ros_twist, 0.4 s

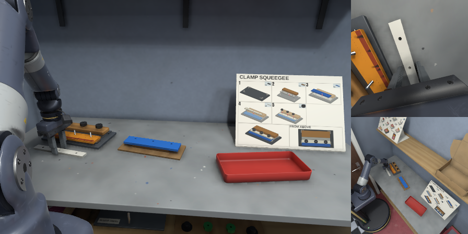R 540 203 18, 0 0 -100, -98 18 0, 37. Base. Camera -174 -291 458, 92 7 -38, 8 -100 1

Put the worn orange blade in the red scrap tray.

twist: {linear: {x: 0.042, y: -0.009, z: 0.141}, angular: {x: 0.00, y: 0.00, z: 0.00}}
gripper: {position: 0.058}
cmd_vel: {linear: {x: 0.000, y: 0.000}, angular: {z: 0.000}}
